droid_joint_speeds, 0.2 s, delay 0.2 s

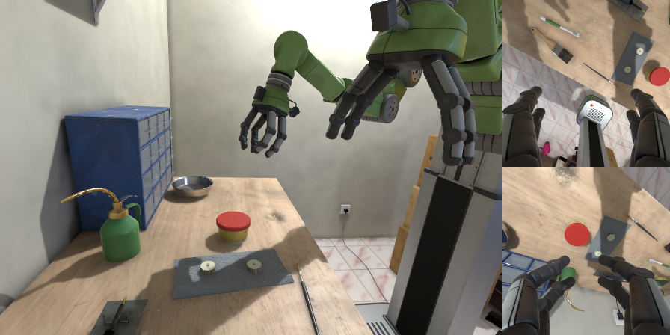R joints -29 38 54 22 144 114 53, 650 132 245, 30 20 -93, -49 87 3, 42, tips 18 -32 146, 18 26 146, -18 26 146, -18 -26 146. L joints 28 27 94 2 74 -163 163, 525 434 326, 8 4 -100, 46 -89 0, 126, tips 18 74 147, 18 -74 147, -18 -74 147, -18 74 147. Torso joints 769. Camera 739 729 376, -12 -95 -29, -99 11 5

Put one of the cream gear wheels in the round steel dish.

[-0.24, 0.73, -0.83, -0.16, 0.19, -0.56, 0.24, 0.65, 0.000, 0.000, 0.000, 0.000, 0.000, 0.000, 0.000, 0.000, 0.000, 0.000, 0.000, 0.000, 0.00, 0.00, 0.00, 0.00, 0.00, 0.00, 0.00, 0.00, 0.000, 0.000, 0.000, 0.000, 0.000, 0.000, 0.000, 0.000, 0.000, 0.000, 0.000, 0.000, 0.000]
